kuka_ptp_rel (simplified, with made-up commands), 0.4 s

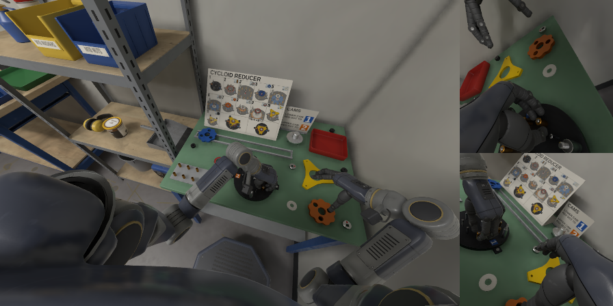R joints 34 9 1 118 48 -106 -38, 390 -238 128, 4 25 -97, 86 48 16, 96, tips 15 -12 123, 21 106 124, 4 106 125, -13 107 122, -28 104 102. L joints 0 17 -30 96 34 -83 -41, 394 -44 38, 0 0 -100, -23 97 0, 18, tips 15 -31 124, 23 -63 125, 6 -64 126, -10 -40 65, -21 -38 58. Torso joints 631. Base. Head 16 54. Camera 103 19 642, 56 16 -81, 28 -96 0

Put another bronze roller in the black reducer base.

R: PTP_REL {A1 0.00, A2 -0.03, A3 0.01, A4 0.09, A5 0.01, A6 -0.03, A7 0.02}
L: PTP_REL {A1 2.37, A2 -1.71, A3 1.79, A4 8.65, A5 -2.81, A6 -5.33, A7 6.08}
L: GRIP(20.9)
L: SET_thumb({thumb_x -0.1, thumb_y 2.2, thumb_z -0.1})
L: SET_index({index_x 0.0, index_y -1.9, index_z 0.0})
L: SET_middle({middle_x 0.0, middle_y -0.9, middle_z 0.0})
L: SET_ring({ring_x 0.0, ring_y -0.1, ring_z 1.3})
L: SET_little({little_x -1.0, little_y -0.2, little_z 1.2})
